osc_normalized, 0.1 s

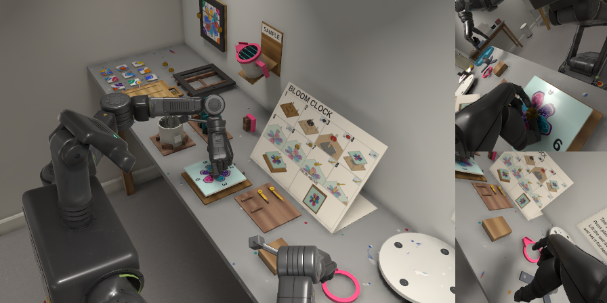R 436 -266 133, 0 0 -100, 91 42 0, 61, tips 15 -5 125, 15 99 125, 6 43 74, -10 41 65, -21 39 59. L 498 259 38, -1 0 -100, 35 94 0, 13, tips 17 -27 107, 19 -66 108, 7 -45 63, -10 -43 56, -22 -42 51. Base. Camera -8 -670 979, 40 67 -63, 86 -51 0

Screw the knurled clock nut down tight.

[-0.002, 0.002, 0.001, 0.000, 0.000, 0.000, -0.27, 0.000, 0.000, 0.000, 0.000, 0.000, 0.000, 0.000, 0.000, 0.000, 0.000, 0.000, 0.000, 0.000, 0.000, 0.000, -0.001, 0.005, -0.001, -0.004, -0.002, 0.310, 0.67, 0.000, 0.000, 0.000, 0.000, 0.000, 0.000, 0.000, 0.000, 0.000, 0.000, 0.000, 0.000, 0.000, 0.000, 0.000, 0.000, 0.000, 0.000]
